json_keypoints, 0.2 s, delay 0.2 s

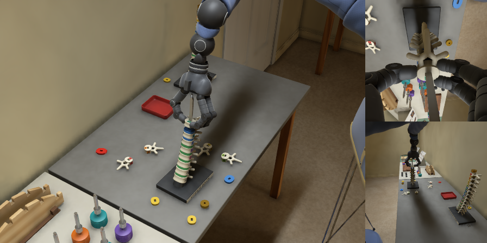R 699 -68 243, 11 33 -94, -83 55 9, 27, tips 0 -25 158, 15 26 160, -15 24 159. Base. Camera 597 1093 1183, 8 -78 -62, -99 -11 0
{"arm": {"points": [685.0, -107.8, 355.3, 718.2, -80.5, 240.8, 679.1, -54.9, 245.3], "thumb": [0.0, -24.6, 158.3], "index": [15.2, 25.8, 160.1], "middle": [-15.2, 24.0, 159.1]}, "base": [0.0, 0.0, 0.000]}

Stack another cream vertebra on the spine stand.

{"arm": {"points": [685.2, -108.3, 340.7, 717.8, -78.2, 226.9, 680.2, -53.7, 231.6], "thumb": [0.0, -24.7, 158.3], "index": [15.2, 25.7, 160.1]}, "base": [0.0, -0.1, 0.000]}
